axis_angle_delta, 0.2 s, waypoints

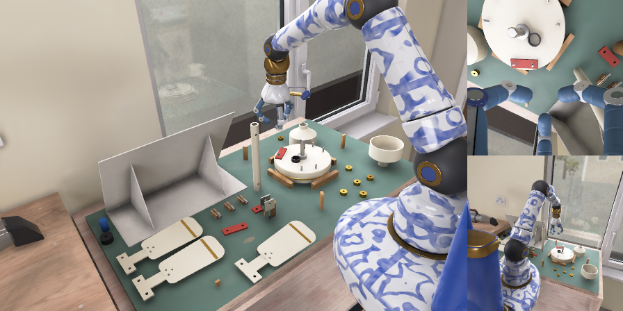R 592 -45 222, 7 -2 -100, -5 100 -3, 36, tips 0 -26 132, 23 13 133, -23 13 133. Base. Camera -172 625 733, 72 -47 -52, -58 -81 -8

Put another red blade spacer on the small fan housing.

position: -1.9 3.4 3.7; rotation: 0.18 0.01 -0.98 8.6; gripper: 3.6; thumb: 0.0 0.0 0.0; index: 0.0 0.0 0.0; middle: 0.0 0.0 0.0
base: 0.0 0.0 0.0
